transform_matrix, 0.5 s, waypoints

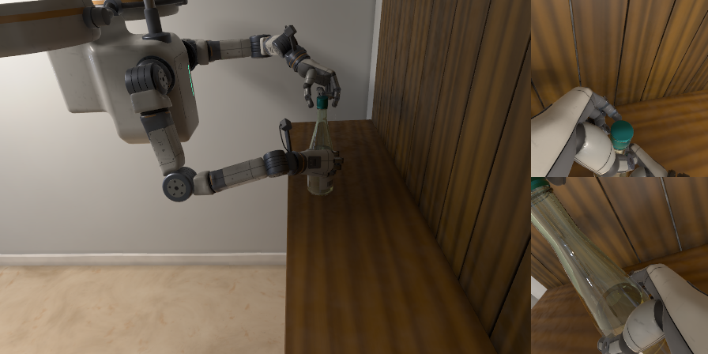R 504 -77 113, 13 90 -42, 99 -14 1, 64, tips 16 4 125, 21 82 125, 5 84 126, -13 86 122, -27 85 110. L 502 -93 286, -2 -68 -74, -100 2 1, 31, tips 15 -15 124, 15 -78 125, 6 -44 74, -10 -40 65, -21 -39 60. Camera 427 -1026 599, -9 86 -50, 100 7 -7
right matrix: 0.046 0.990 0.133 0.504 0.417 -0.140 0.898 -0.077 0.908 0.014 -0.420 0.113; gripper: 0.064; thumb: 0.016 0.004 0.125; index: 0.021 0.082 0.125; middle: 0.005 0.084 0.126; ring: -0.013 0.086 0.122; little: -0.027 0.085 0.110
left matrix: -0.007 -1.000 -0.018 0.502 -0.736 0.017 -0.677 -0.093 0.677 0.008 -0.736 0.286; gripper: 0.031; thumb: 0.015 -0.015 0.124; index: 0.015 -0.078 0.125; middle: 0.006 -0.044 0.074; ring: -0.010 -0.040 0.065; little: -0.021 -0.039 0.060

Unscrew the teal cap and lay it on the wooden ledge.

right matrix: 0.051 0.990 0.129 0.504 0.415 -0.138 0.899 -0.078 0.908 0.008 -0.418 0.111; gripper: 0.049; thumb: 0.016 0.056 0.116; index: 0.020 0.050 0.117; middle: 0.005 0.066 0.121; ring: -0.012 0.077 0.121; little: -0.027 0.082 0.110
left matrix: -0.563 -0.764 -0.316 0.505 -0.668 0.645 -0.371 -0.095 0.487 0.003 -0.873 0.289; index: 0.015 -0.079 0.126
